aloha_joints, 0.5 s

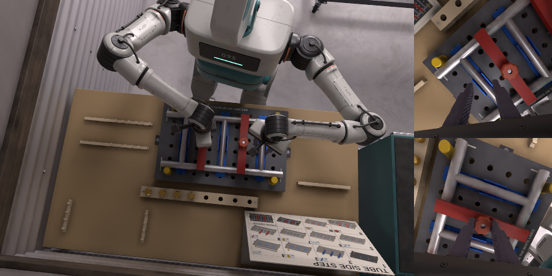R joints 124 12 -114 103 -59 70 145, 387 -14 930, 0 0 -100, -92 -39 0, 35. L joints 94 52 -75 124 102 -103 -125, 357 200 951, 0 0 -100, -32 -95 0, 41. Torso joints 293. Base. Camera 659 95 2110, -23 -8 -97, -30 95 -1
[1.634, 0.904, -1.313, 2.156, 1.780, -1.806, -2.189, 0.32, 2.163, 0.214, -1.990, 1.793, -1.032, 1.218, 2.523, 0.28, 0.293, 0.000, 0.000, 0.000]

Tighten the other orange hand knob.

[1.634, 0.904, -1.313, 2.155, 1.780, -1.806, -2.190, 0.32, 2.131, 0.227, -1.959, 1.793, -1.065, 1.244, 2.326, 0.37, 0.293, 0.000, 0.000, 0.000]
